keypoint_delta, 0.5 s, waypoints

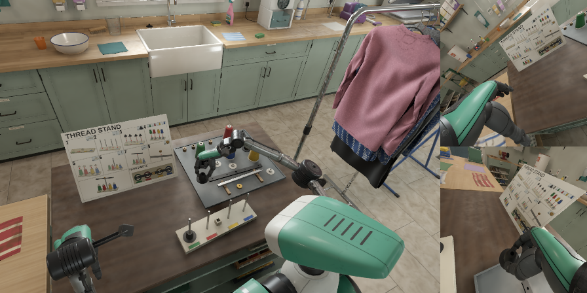R -2 853 728, -13 93 -34, -95 -2 31, 12, tips 15 27 124, 15 64 125, 7 44 63, -10 41 57, -22 41 51. L -271 681 299, 0 100 0, 57 0 -82, 96, tips 15 12 123, 21 -106 124, 4 -106 125, -13 -107 122, -28 -104 102. Base. Camera 975, 6 68 73, 100 -8 0

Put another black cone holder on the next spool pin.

R499462417521500506542500484t500510498i502490497m500501499r499501500l500500500 L500500500500500500500500500 B500500500
